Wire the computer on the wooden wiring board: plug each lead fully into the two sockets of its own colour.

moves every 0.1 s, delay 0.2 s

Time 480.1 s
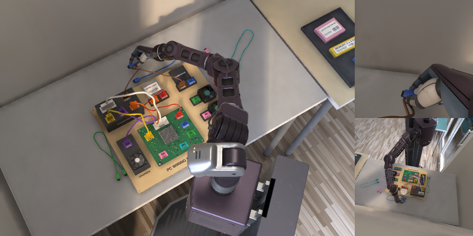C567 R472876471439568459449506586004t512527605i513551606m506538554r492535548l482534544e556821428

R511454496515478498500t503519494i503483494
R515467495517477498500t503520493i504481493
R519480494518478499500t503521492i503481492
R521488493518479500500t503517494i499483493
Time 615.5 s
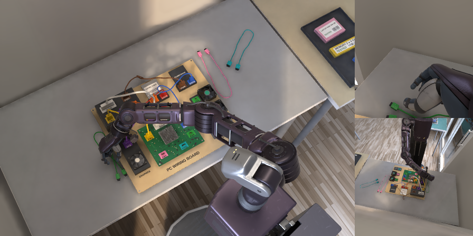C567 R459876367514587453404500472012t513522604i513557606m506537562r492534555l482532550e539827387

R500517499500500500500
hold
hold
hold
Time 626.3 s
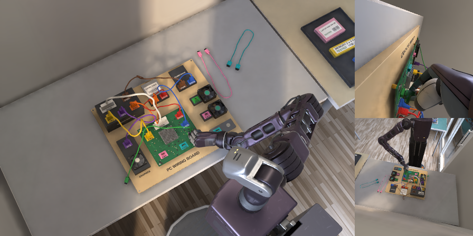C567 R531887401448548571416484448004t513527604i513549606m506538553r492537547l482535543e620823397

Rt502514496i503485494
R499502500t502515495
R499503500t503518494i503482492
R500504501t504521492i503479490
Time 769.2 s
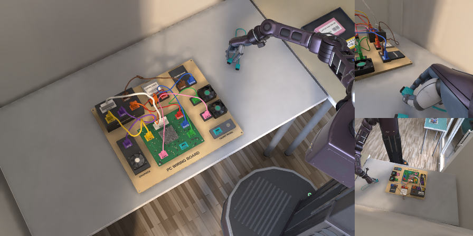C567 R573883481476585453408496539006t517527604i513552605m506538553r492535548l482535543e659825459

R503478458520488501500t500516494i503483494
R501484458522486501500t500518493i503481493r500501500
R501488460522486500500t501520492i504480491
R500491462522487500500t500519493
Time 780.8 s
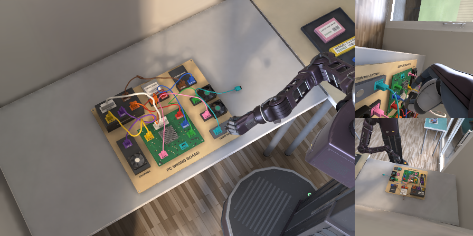C567 R564865403435566539455508411014t513521604i513558605m505536562r492534555l482533550e650832455

R507499528500476489500m500500501
R506499528500479489500
R506500531501480489500e493463511
R507501535501478487500
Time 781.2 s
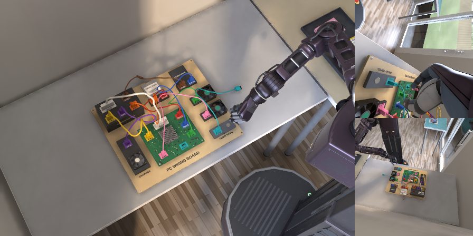C567 R567866413436575515490512401015t513520604i513559605m505537562r492534556l482533550e647808466

R509503539500478484500
R511506543500479482500
R512512547500483482500
R512519548499489482500
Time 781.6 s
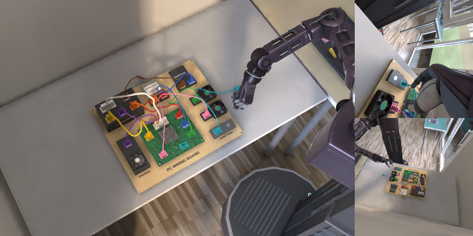C567 R570867426447585501518512402015t513520604i513559605m505537563r492534556l482533550e645803467

R512525545498495484500
R512528539499499488500e480509494
R510529529500501493500e484508494
R506526516e486508495
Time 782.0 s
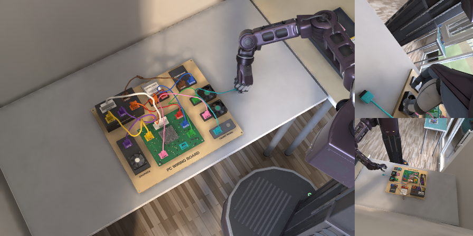C567 R576874445469595490537503407015t513520604i513559605m505536563r492534556l482533550e638806466

R503519505
R501509500501500499500
hold
hold
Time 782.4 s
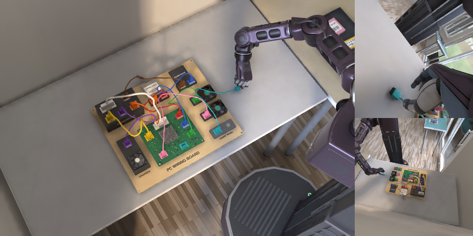C567 R579884453475596490537500407015t513520604i513559605m505536563r492534556l482533550e633809463

R500499499
hold
hold
R500498499
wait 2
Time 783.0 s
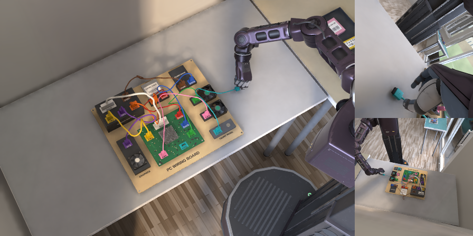C567 R579885453475596490537500407015t513520604i513559605m505536563r492534556l482533550e632809463

R500501499
R500505499500499501500
R501510499500498501500
R501515499499497501500
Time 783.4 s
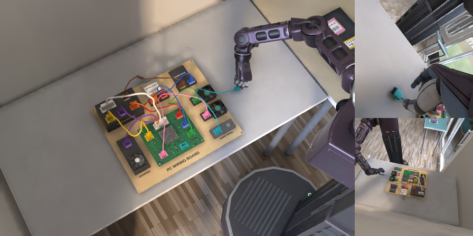C567 R579885453475596490537500407015t513520604i513559605m505536563r492534556l482533550e632810463

R500519498499497501500
R500516498
R500511498
R500505499
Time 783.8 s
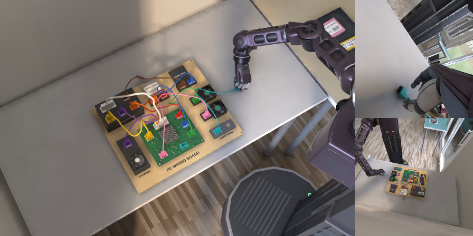C567 R579891453474596488540499408015t513520604i513559605m505536563r492534556l482533550e630813461

hold
hold
R501500499
hold
hold
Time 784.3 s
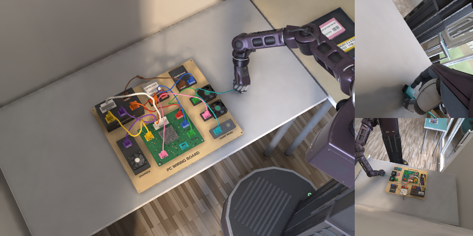C567 R579894453474596488540500409015t513520604i513559605m505536563r492534556l482533550e629815459

hold
Rt500504500i500497500
hold
Rt500504500i500496500
Rt500503500i500496500
Rt500503500
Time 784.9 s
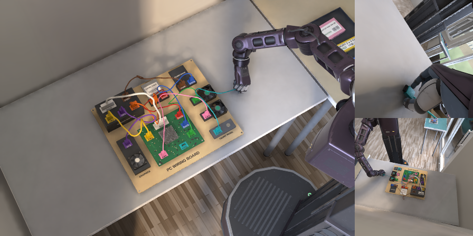C567 R579894453474596488540500409011t513523604i513557605m505536563r492534556l482533550e629815459

Rt500503500i500496500
Rt500503500i500496500
Rt500502499i500497499r500500499
Rt500506498i500493498m500500498r500500498l500500498
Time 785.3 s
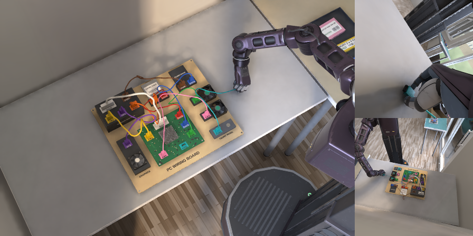C567 R579894453474596488540500409007t513525604i513554605m505536563r492534556l482533550e629815459

Rt500509497i501491497m500500497r500500497
R501499498500502500500l501500498
R502498496500507499500t501510497i502491497m500500497r500500498l501500498
R503498494501512498500r500500498
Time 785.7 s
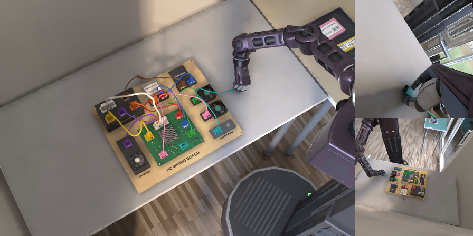C567 R579894453474596488540500409006t513526604i513553605m505537561r492534554l482533549e629815459

R504499492502515496500m500500497r500500498l500500498
R504499491502517494500r500500498l500500498e511493506
R503499491501518492500
R502499492501517492500m500500497r500500498l500500498
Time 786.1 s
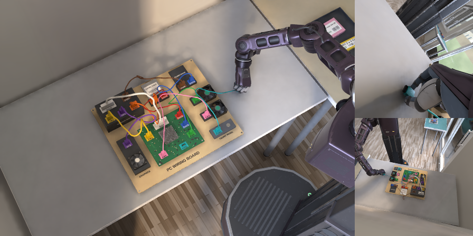C567 R580894451477597494523500403005t513527604i514553605m505537557r492534551l482533547e635814462

R503499491500517491500
R503499492500517491500
R503499493499516491500m500501498r500501498l500501499
R502499493499516490500
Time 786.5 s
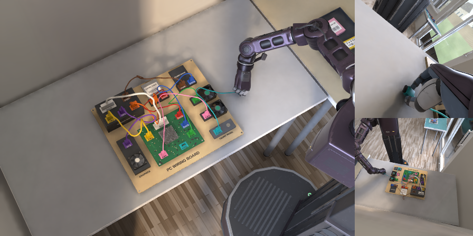C567 R582894448489599500498499400005t513527604i514553605m505537554r492534549l482533545e637812463

R502499492498517490500
R502500493498517490500e499495502
R503500493497516490500
R502499494496516491500t502509498r499501499l500501499
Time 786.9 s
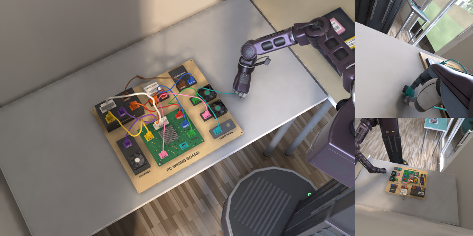C567 R583894446503600499474500403006t513527604i514553605m505538553r492534548l482534544e637811464

R502499494496516491500
R503500494495516491500
R503500494495516491500
R503500494494516492500
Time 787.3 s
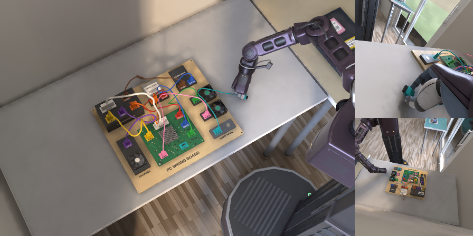C567 R584894444514599493455500411006t513526604i514552605m505538553r491535547l482535543e638810464

R503500494494516492500
R504500495494516493500
R504500495493517493500
R504500495492517493500e508502500
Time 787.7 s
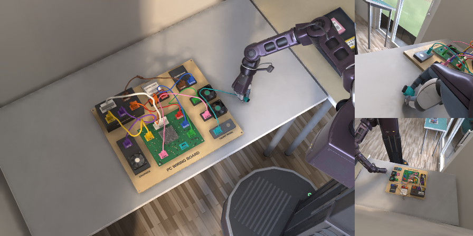C567 R586894441523595480435500424006t513526604i514552605m505538553r491535547l482535543e639811464

R504501495492516494500e507501500
R504501495493516495500e509503501
R504500494493515495500e515507500
R504500495494513497500e516508499
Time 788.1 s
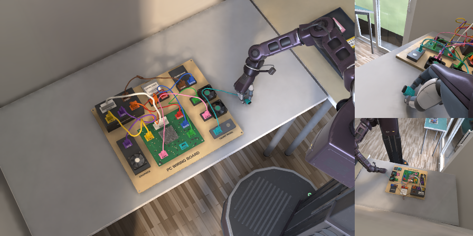C567 R587894439525589462417500444006t513527604i514553605m505538553r491535547l482535543e644812464

R504500496496511498500e515506499
R502500497498507499500
hold
hold
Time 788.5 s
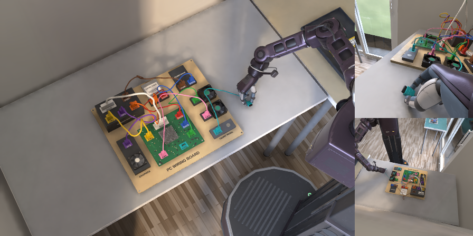C567 R589894437521585451408500460006t513527604i514553605m505538553r491535547l482535543e649815464

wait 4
R500500498
hold
hold
hold
R500501500496501499500
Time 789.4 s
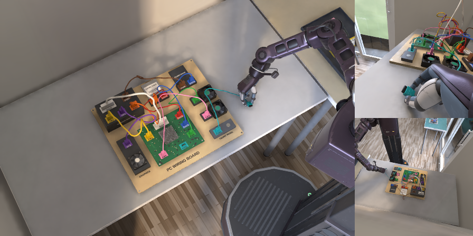C567 R589894436521585451408500461006t513527604i514552605m505538553r491535547l482535543e650815464

R500502500492501497500
R499503500491500496500e494515493
R499503501491500496500
R500503500490500496500e494518490
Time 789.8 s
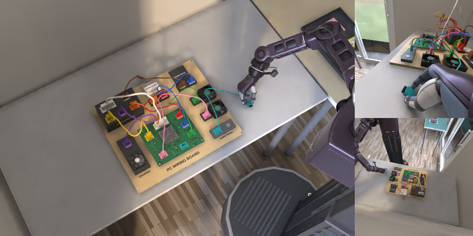C567 R589894437523579444408499461006t514526604i514552605m505538553r491535547l482535543e648818463

R500502500491500496500
R500502500494500497500
hold
hold
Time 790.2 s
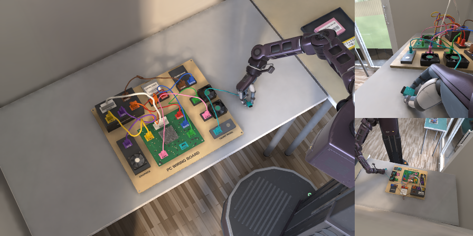C567 R589895437527571435408499461006t514526604i514552605m505538553r491535547l482535543e646823460

hold
hold
hold
R501494498505500501500t500515495i501486496r500501500
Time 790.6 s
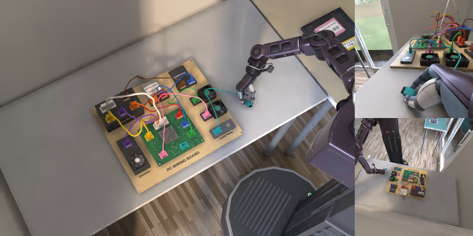C567 R589895437527570434408499461006t515526604i514552605m505538553r491535547l482535543e645824459

R501487498510500503500t500520492i502482493
R501481497513500505500
R500478497514500506500t502520492i504481492
R500485497509500505500t502519493
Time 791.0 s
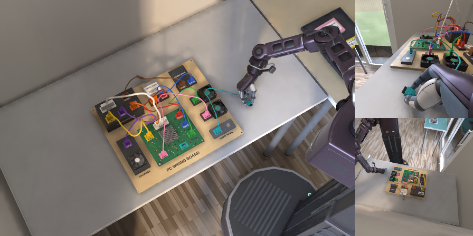C567 R589891437524578443408501461005t513528604i513553605m505538553r491536547l482535543e650818463

R500494498i503480492
hold
Rt505519493
hold
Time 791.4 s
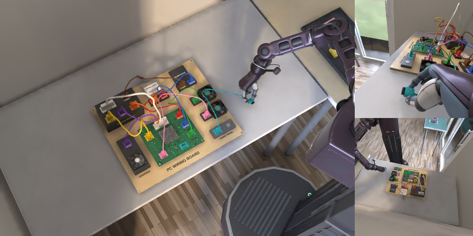C567 R589887436521584450408499461004t511528604i515552605m505538553r491536547l482535543e654814464

hold
hold
hold
Re504506498
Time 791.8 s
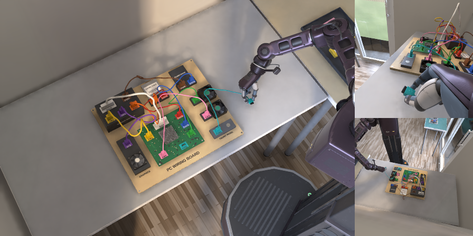C567 R589887436521584449408499461005t514527604i513552605m505538553r491536547l482535543e654814464

Re508512495
Re509515493
Re509516492
Re508516492
